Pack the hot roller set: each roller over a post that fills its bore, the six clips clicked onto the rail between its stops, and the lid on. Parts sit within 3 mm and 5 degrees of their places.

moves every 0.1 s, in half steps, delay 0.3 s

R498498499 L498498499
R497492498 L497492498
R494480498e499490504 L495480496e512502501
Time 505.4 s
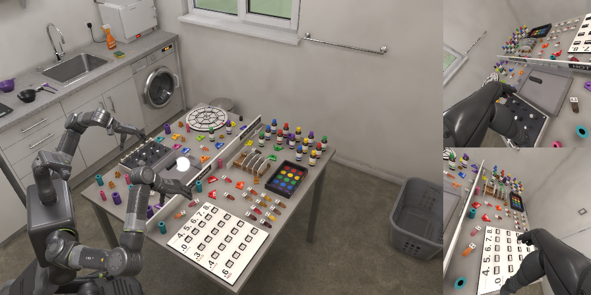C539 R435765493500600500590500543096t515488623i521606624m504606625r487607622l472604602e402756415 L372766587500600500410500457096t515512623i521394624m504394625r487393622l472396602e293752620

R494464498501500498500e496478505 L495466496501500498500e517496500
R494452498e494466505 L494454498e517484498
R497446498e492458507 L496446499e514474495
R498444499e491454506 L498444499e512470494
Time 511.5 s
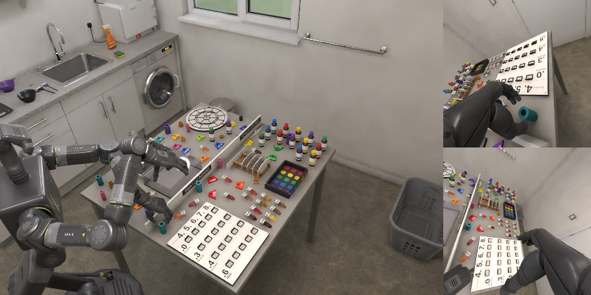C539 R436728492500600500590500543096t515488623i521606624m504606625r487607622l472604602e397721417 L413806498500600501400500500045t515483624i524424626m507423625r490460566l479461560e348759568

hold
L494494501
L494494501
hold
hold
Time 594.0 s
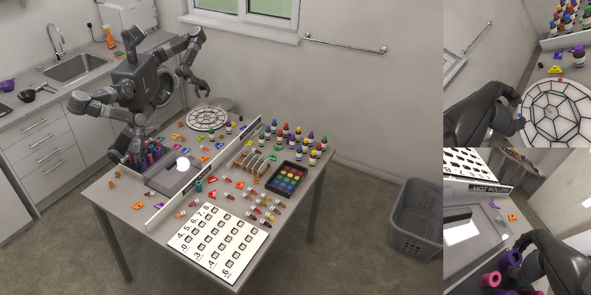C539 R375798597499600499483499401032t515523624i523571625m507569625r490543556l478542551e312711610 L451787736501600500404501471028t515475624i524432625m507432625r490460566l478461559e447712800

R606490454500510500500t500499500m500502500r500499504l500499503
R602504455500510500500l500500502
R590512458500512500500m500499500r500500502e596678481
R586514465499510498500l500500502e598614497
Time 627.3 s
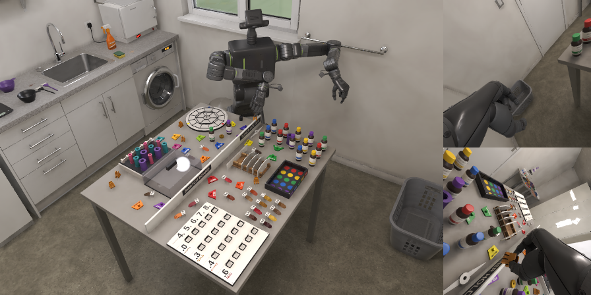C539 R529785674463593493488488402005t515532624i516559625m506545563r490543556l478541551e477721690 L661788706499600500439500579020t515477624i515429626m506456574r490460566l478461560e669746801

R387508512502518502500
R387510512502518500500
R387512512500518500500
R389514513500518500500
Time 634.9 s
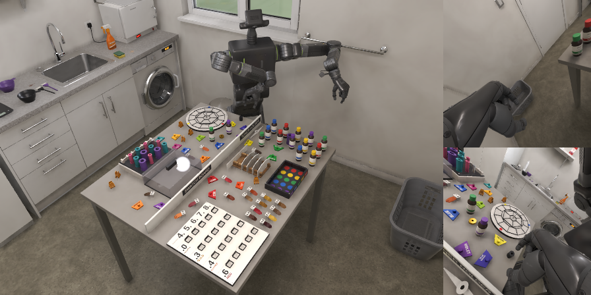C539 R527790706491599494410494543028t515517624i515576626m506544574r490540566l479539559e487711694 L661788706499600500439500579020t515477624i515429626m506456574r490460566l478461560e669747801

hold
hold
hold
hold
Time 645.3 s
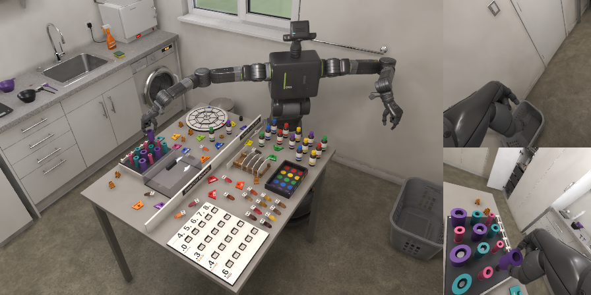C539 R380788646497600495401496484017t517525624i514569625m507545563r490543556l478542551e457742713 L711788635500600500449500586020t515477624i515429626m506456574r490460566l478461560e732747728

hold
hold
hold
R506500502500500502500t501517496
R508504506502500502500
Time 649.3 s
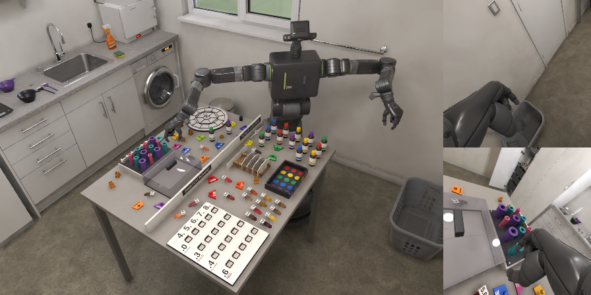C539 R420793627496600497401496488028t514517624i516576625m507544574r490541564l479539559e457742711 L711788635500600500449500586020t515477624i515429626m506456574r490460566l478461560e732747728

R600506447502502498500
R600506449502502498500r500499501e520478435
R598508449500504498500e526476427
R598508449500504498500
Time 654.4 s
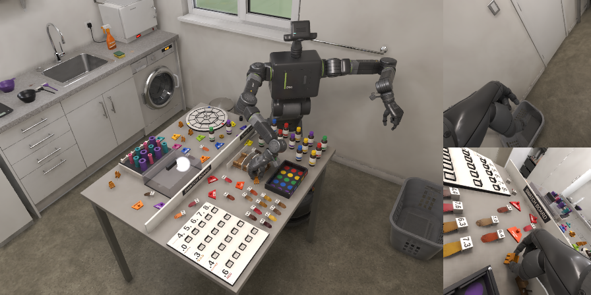C539 R526817574500600501400500496005t515532624i516561625m507544574r490540565l479539559e516745641 L711788634499600500449500586020t515477624i515429626m506456574r490460566l478461560e732747728

R489412544500480500500m500500497l501501498
R486424562500472500500t500507498m500500497r500500497l500501498
R482444571500468500500t500508497i501492497m500500497l500500498
R482458577500464500500t500510497i501491497m500500497r500501497l500500498
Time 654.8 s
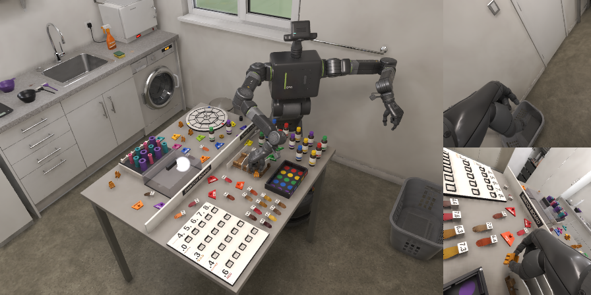C539 R526802577500600500400500491004t515533624i516560626m507544570r490540561l479539556e507734645 L712788634499600500449500586020t515477624i515429626m506456574r490460566l478461560e732747728

R482470579502464500500t501511497i501489496m500500497l500501498
R484478580502464498500t502513496i502488496m500500497l500501498
R484482576502464500500t502514496i502487496r499501499
R484482572500466500500t502511496i502489496m500501498r499501499l500501499
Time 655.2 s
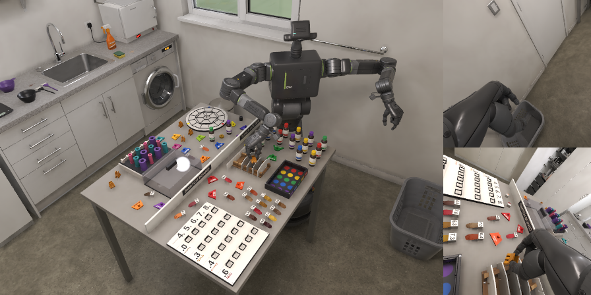C539 R522791591500600499405499468004t515533624i516560625m507544566r491541558l479540553e489727656 L711788634499600500449500586020t515477624i515429626m506456574r490460566l478461560e732747728

R486478558500472500500t501510497i501491497
R491476542502480500500t501505499i501495498r500501499
R495482520m500500501r500501500
Rl500500501
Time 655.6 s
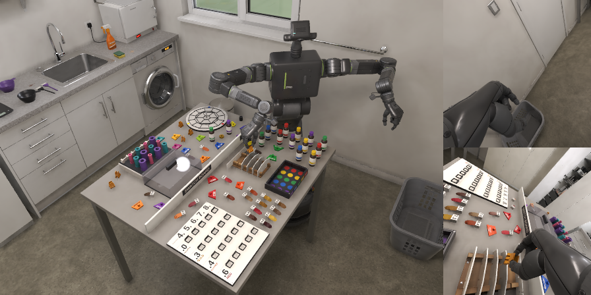C539 R519787607500600499416500445004t515533624i516560625m507545563r490542557l478541551e477726669 L711788635499600500449500586020t515477624i515429626m506456574r490460566l478461560e732747728

Rm500499502r500500501
hold
R498500500
hold
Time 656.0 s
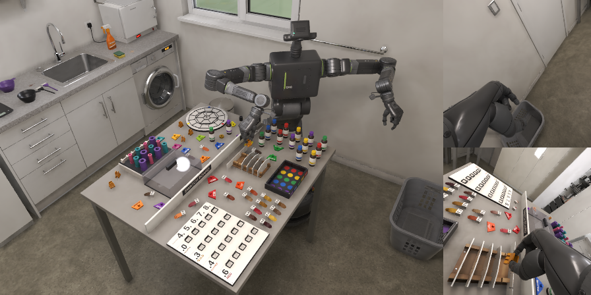C539 R518784611500600500420500440005t515533624i516560625m507545564r490542557l478542551e475725671 L711788635499600500449500586020t515477624i515429626m506456574r490460566l478461560e732747728

L494498500
L472498499500508500500
L446498496500516500500
L416496493500522500500
L398496491500526500500
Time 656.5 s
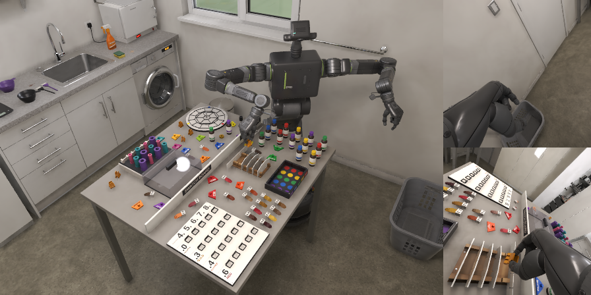C539 R518784610500600500420500440004t515533624i516560625m507544565r490542557l478542552e475725671 L711788635499600500449500586020t515477624i515429626m506456574r490460566l478461560e732747728

L388496491500530500500
L386498492500532500500
L386498492500532500500
L386498492500530502500
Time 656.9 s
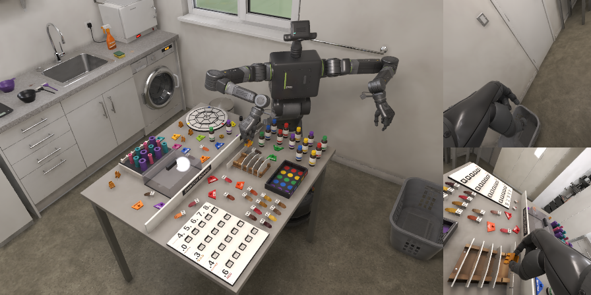C539 R518784610500600500420500440004t515533624i516560625m507544565r490542557l478542552e475725671 L693788633500600500465500594020t515477624i515429626m506456574r490460566l478461560e732740719

L392498493500528502500
L400496493500528502500
L420498494500522500500e476466437
R500498502 L442498496500516500500
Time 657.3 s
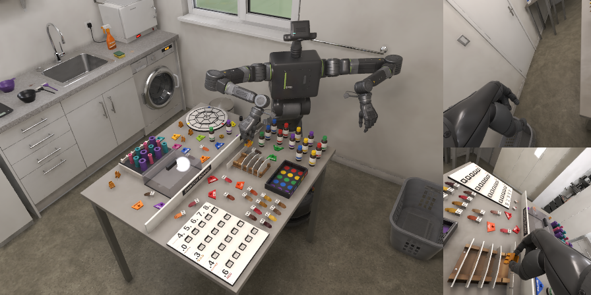C539 R518784610500600500420500440004t515533624i516560625m507544565r490542557l478542552e475725671 L673787632500600500484500599020t515477624i515429626m506456574r490460566l478461560e730734707

L468498499
L490498502500504502500
hold
hold
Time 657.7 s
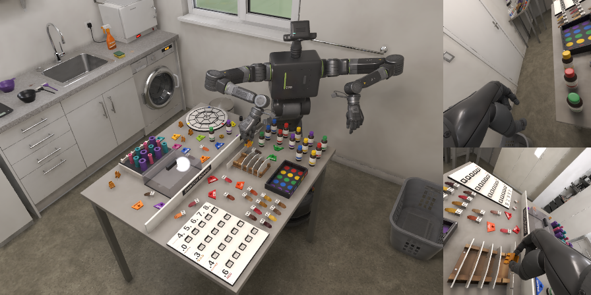C539 R518784610500600501420500440004t515533624i516560625m507544565r490542557l478542552e475725671 L654787630500600501500499600020t515477624i515429626m506456574r490460566l478461560e724726692

hold
hold
hold
L502498500
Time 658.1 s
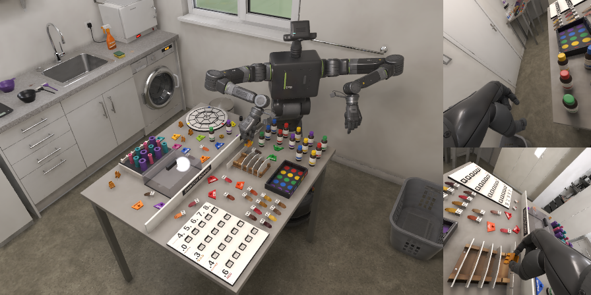C539 R518784610500600500420500440004t515533624i516560625m507544565r490542557l478542552e475725671 L654787630499600501501499600020t515477624i515429626m506456574r490460566l478461560e724727692

hold
hold
hold
B498499500
B492496502
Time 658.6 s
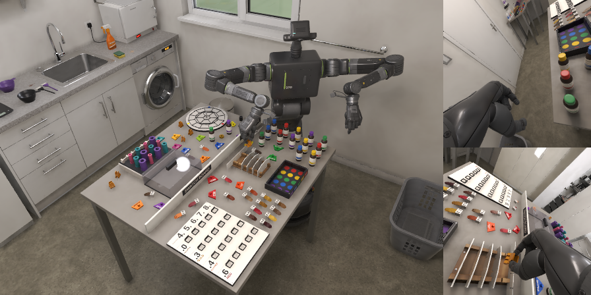C539 R518784610500600500420500440004t515533624i516560625m507544565r490542557l478542552e475725671 L654787630499600501501499600020t515477624i515429626m506456574r490460566l478461560e724727693

B483492503
B474487505
B465483506
B458480508
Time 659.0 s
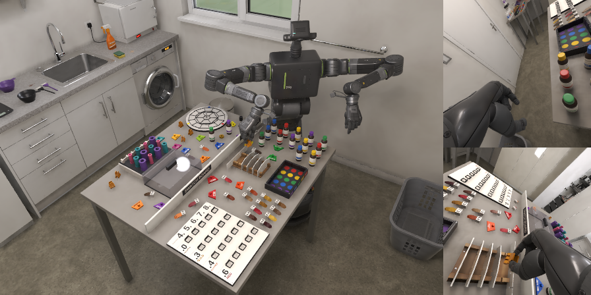C539 R518785611500600501420500440004t515533624i516560625m507544565r490542557l478542552e474725672 L654788631499600501501499600020t515477624i515429626m506456574r490460566l478461560e724727694

B452477509
B448474510
B444472511
B441471512
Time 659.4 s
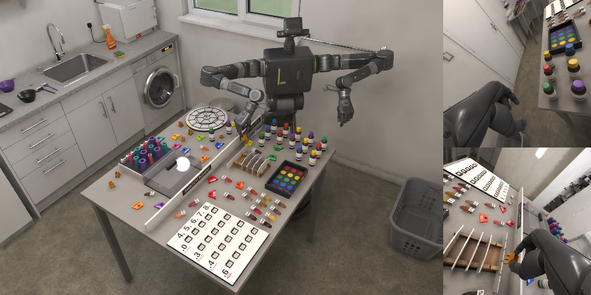C539 R511784627500600500421500439004t515533624i516560625m507544565r490542557l478542552e468725684 L647787650499600500499500600020t515477624i515429626m506456574r490460566l478461560e717727711

B439471512
B438470512
B439470511
B441471511
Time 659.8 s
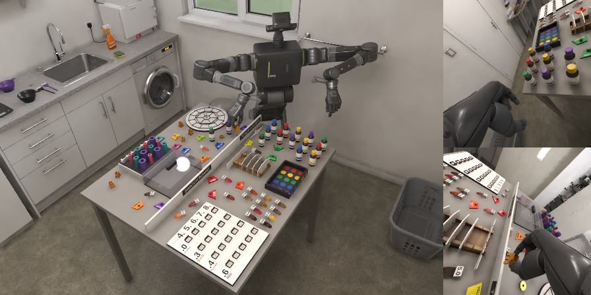C539 R501784651500600501424500435004t515533624i516560625m507544565r490542557l478542552e454725709 L635787679499600501495499600020t515477624i515429626m506456574r490460566l478461560e701727746

B446474510
Rt502507498l501499501 B451476510
B457479509
B464483507
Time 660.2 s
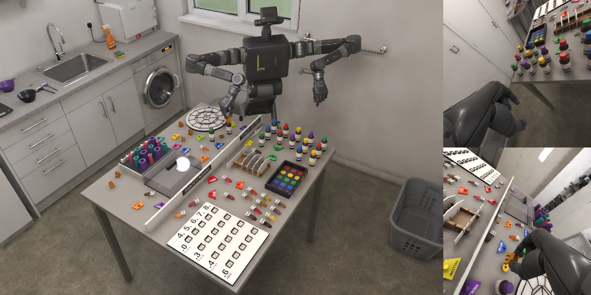C539 R491784671500600500426500433004t515533624i516560625m507544565r490542557l478542552e444725724 L624787703499600500492500600020t515477624i515429626m506456574r490460566l478461560e690727768

R503500494500500500500 B471486505
B480490504
B489495502
B496497501
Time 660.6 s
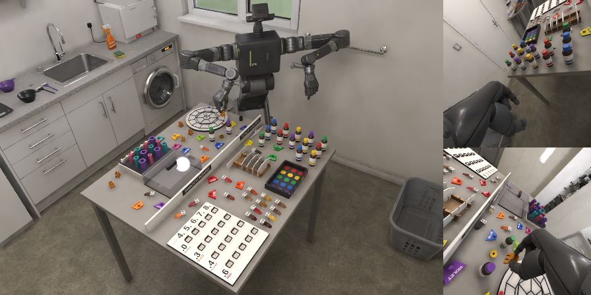C539 R483784686500600500427500431004t516533624i516561625m507544565r490542558l479541553e434725739 L616787722500600500490500599020t515477624i515429626m506456574r490460566l478461560e679727789

L505502495500500500500 B497495502
B493488506
B487480509
B482473512
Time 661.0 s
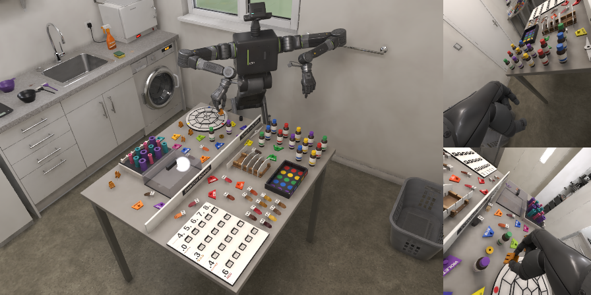C539 R481784689500600500428500431004t516533624i516561625m507544565r490542558l479541553e431725744 L614787725499600500489500599020t515477624i515429626m506456574r490460566l478461560e675727796

B478468515
Rt500506499 B474462518
B471457520
B469452522
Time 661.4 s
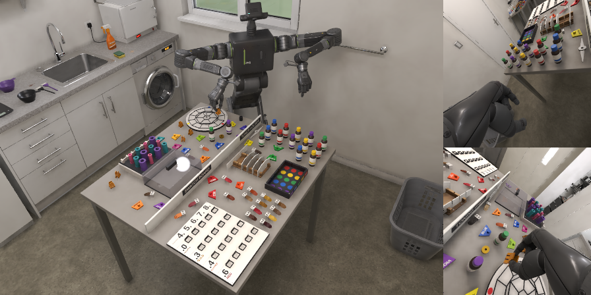C539 R475784692500600500430500429004t516533624i516561625m507544565r490542558l479541553e423725745 L606787732499600500486500599020t515477624i515429626m506456574r490460566l478461560e667727802

B467448524
B465445525
B462441527
B462441527
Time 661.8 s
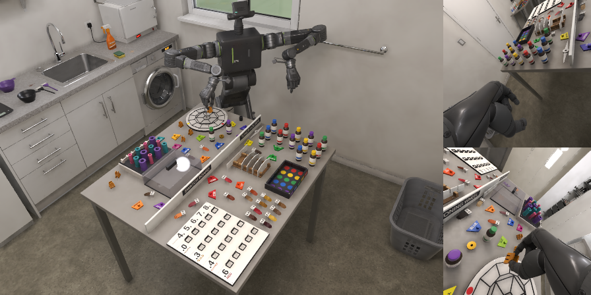C539 R459784698500600500435500424004t516533625i516561625m507544565r490542558l479541553e403725747 L588787747499600500479500598020t515477624i515429626m506456574r490460566l478461560e642727824

B462441528
B462440528
B463442527
B463444526
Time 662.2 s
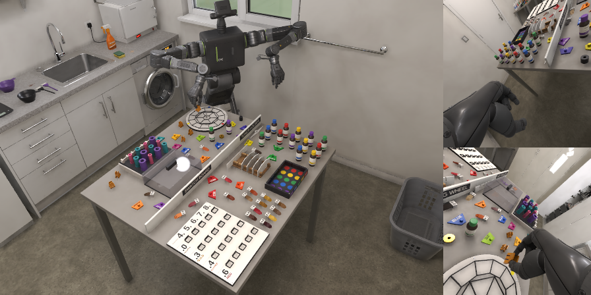C539 R441784704500600500442500419004t515533625i516561625m507544565r490542558l479541553e381725748 L564787764500600500471500596020t515477624i515429626m506456574r490460566l478461560e612727844

B464445525
B467449523
B470454521
B473459519
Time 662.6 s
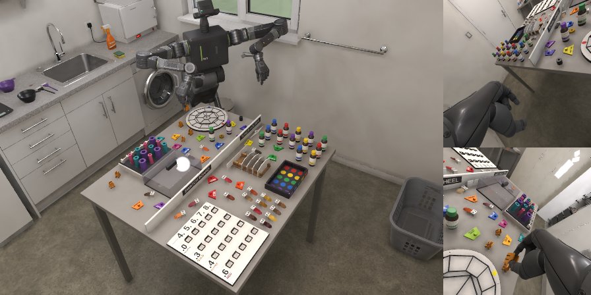C539 R422784707500600500448500415004t515533625i516561625m507544565r490542558l479541553e360725747 L541787777500600500464500593020t515477624i515429626m506456574r490460566l478461560e582727861

B477464517
B481470515
B484476511
B489483507
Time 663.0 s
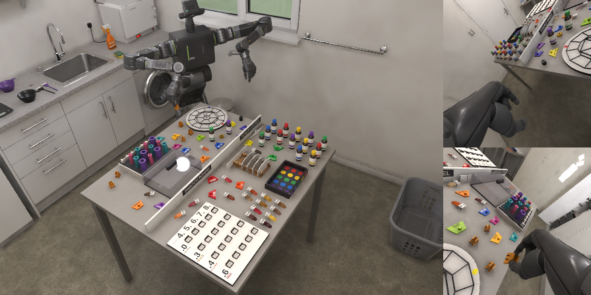C539 R410784709500600500453500412004t515533625i516561625m507544565r490542558l479541553e347725746 L524787785500600500459500591020t515477624i515429626m506456574r490460566l478461560e564727870

B493490504
B498496502
B501494499
B504487495
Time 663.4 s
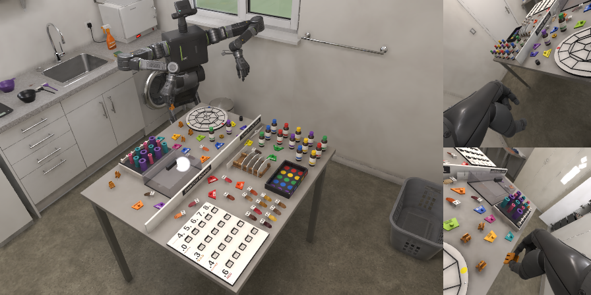C539 R402784710500600500455500411004t515533625i516561625m507544565r490542558l479541553e338725744 L515787789500600500456500590020t515477624i515429626m506456574r490460566l478461560e550727876

B506476491
B508467488
B509459485
B511452483
